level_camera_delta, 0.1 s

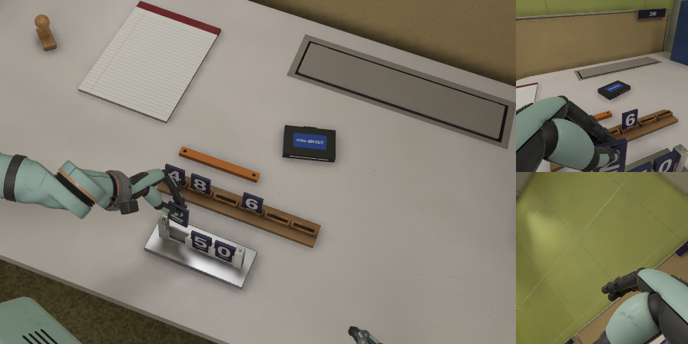R 164 815 237, -82 -16 55, 57 -28 77, 81, tips 13 -10 103, 18 89 104, 3 90 105. L -53 1026 569, 60 76 -24, -36 0 -93, 2, tips 12 -33 105, 18 -46 106, 3 -48 105. Camera 1168, 7 84 53, 100 -8 0

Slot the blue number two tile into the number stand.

R500500500 L499501500499497498498t502488496i499509497m500503499
